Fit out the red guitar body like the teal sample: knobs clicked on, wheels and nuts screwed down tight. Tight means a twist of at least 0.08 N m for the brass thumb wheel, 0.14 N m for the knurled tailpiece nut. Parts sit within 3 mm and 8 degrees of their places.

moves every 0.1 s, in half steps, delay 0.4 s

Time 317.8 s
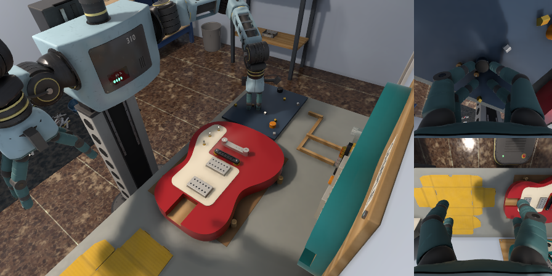C546 R424592322500600500560500580112t519434631i519566631m481566631r481434631e352562334 L533666457500600500487500401022t518518632i519480632m481485631r481515631e510588526

Lt500498500
Lt500493498i500508498m500506497r500493497
Lt500489496i500516495m500513493r500487493
Lt500486494i500521492m500517490r500482490
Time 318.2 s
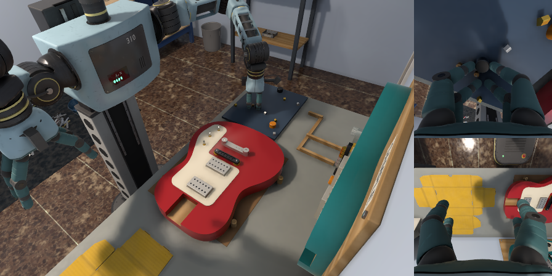C546 R424592322500600500560500580112t519434631i519566631m481566631r481434631e352562334 L533666457500600500487500401022t518518632i519480631m481491631r481509631e510588526

L498494501
L498486501i500521492m500517491
L497468499i500522491
L494450496500502500500
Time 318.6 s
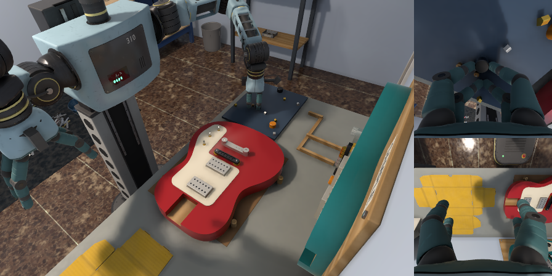C546 R424592322500600500560500580112t519434631i519566631m481566631r481434631e352562334 L533666457500600500487500401019t518516631i519481631m481494630r481506630e510588526

L474434480500508500500
L445426456500516500500e512478482
L415430431500524500500e527470461
L394442412500532500500
